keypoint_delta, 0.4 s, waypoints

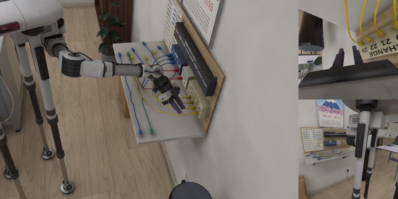R 236 1044 1041, 63 70 -32, 47 -2 88, 27. Base. Camera 1988, 6 69 72, 100 -8 0

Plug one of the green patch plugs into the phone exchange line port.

R487504527435499455466500427 B500500500
